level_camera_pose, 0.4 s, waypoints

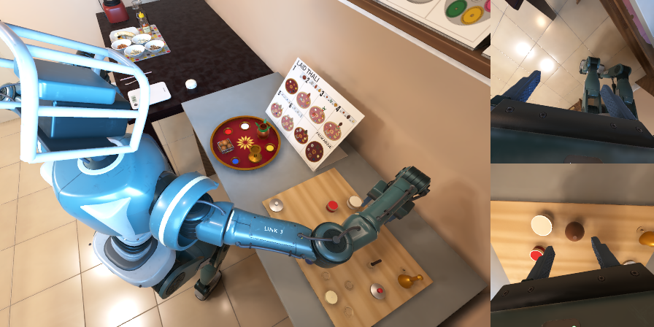R 426 736 306, -1 100 1, 66 1 -75, 68. L -498 610 669, 0 100 0, 85 0 -52, 110. Base. Camera 848, -1 82 57, 100 1 0
R607684326499600501566501425068 L375653417500600500585500448110 B500500500

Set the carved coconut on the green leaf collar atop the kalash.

R609685326500600501566500425068
